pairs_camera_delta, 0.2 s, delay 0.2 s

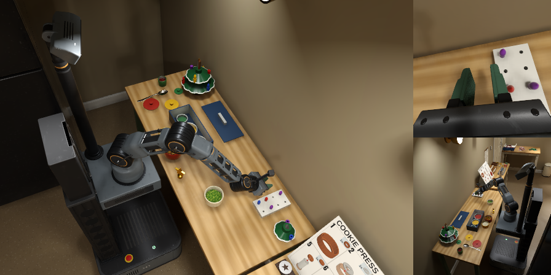R 274 213 1508, 70 11 71, 42 74 -53, 28. Base. Camera 1397, 6 -61 -79

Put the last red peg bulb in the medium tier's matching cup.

position x=+8 y=+42 z=-20 rotation rx=+0.6 ry=+0.9 rz=-0.9 | base forward=+0 left=+0 turn_left=+0.0
